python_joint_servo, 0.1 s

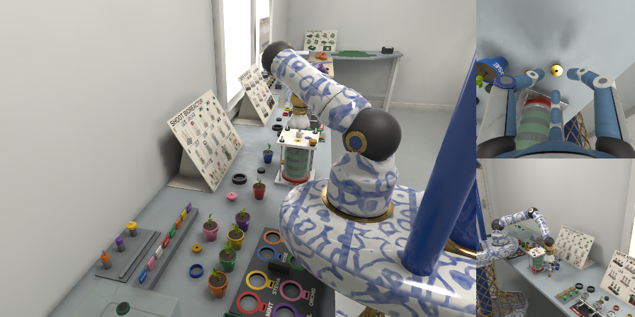R joints 27 67 -54 85 59 60 77, 333 -458 66, 0 1 -100, -99 -13 0, 42, tips 0 -29 146, 25 15 146, -25 14 147. Torso joints 592. Base. Camera 60 607 602, 40 -78 -48, -89 -45 -2
arm.servo_j([0.474, 1.163, -0.934, 1.484, 1.033, 1.045, 1.342])
arm.gripper.move(0.042)
arm.move_thumb(0.000, -0.029, 0.146)
arm.move_index(0.025, 0.015, 0.146)
arm.move_middle(-0.025, 0.014, 0.147)
torso.move(0.592)
base.move(0.000, 0.000, 0.000)

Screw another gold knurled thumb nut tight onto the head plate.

arm.servo_j([0.473, 1.165, -0.930, 1.488, 1.039, 1.035, 1.339])
